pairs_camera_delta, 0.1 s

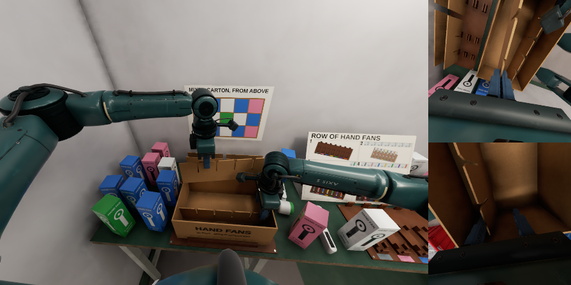R 163 230 504, 0 81 59, 7 -59 80, 53. L -24 71 475, 1 80 60, 8 60 -80, 2. Base. Head 5 36. Camera 577, 0 -81 -59

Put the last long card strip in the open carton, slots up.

R: position x=+0 y=+0 z=+0 | L: position x=+1 y=+14 z=+2 rotation rx=-0.9 ry=-0.2 rz=+0.1 grip=-2 | base forward=+0 left=+0 turn_left=+0.0
